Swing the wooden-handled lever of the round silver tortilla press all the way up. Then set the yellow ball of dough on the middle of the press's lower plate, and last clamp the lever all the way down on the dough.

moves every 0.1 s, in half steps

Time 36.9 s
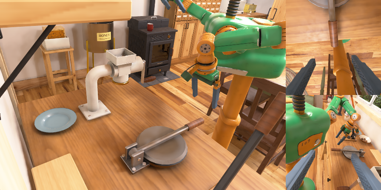C531 R538530501533542415411484458080e561532561 L560597406524595517442500581080e592525381

done
